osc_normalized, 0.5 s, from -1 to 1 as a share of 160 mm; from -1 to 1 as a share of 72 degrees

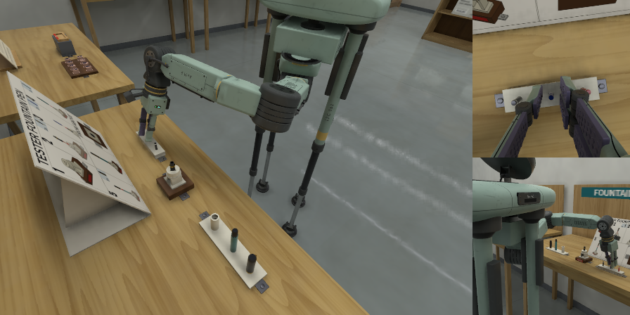R 594 -368 51, 27 -18 -95, -55 -84 0, 24. Camera 1072 164 569, -68 -29 -67, -44 89 6

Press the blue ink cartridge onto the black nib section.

[0.001, 0.000, -0.010, 0.000, 0.000, 0.000, 1.00]
